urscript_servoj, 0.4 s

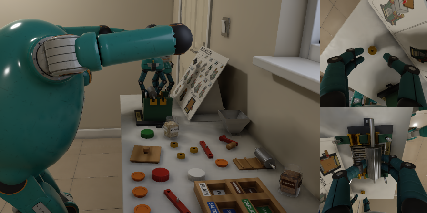R joints 111 40 -77 99 -83 87 103, 445 0 942, 0 0 -100, -94 34 0, 27, tips 0 -22 145, 12 22 146, -12 22 146. L joints 99 51 -79 64 -86 83 -32, 622 231 871, 0 0 -100, 41 -91 0, 45, tips 0 32 145, 12 -31 147, -12 -30 147. Torso joints 435. Base. Camera -103 -1102 1284, 45 84 -32, 89 -46 2
servoj([1.9439, 0.6936, -1.3461, 1.7341, -1.4469, 1.5227, 1.7997]) # right
rq_move(201) # right
set_thumb([0.000, -0.022, 0.145]) # right
set_index([0.012, 0.022, 0.146]) # right
set_middle([-0.012, 0.022, 0.146]) # right
servoj([1.7289, 0.8959, -1.3729, 1.1211, -1.5065, 1.4486, -0.5525]) # left
rq_move(164) # left
set_thumb([0.000, 0.032, 0.145]) # left
set_index([0.012, -0.031, 0.147]) # left
set_middle([-0.012, -0.030, 0.147]) # left
set_torso([0.435])
set_base([0.000, 0.000, 0.0000])

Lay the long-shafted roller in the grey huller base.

servoj([1.9300, 0.6874, -1.3553, 1.7376, -1.4626, 1.5095, 1.8046]) # right
rq_move(230) # right
set_thumb([0.000, 0.008, 0.131]) # right
set_index([0.012, -0.003, 0.136]) # right
set_middle([-0.012, -0.003, 0.136]) # right
servoj([1.7284, 0.8963, -1.3730, 1.1222, -1.5066, 1.4482, -0.5519]) # left
set_index([0.012, -0.031, 0.146]) # left
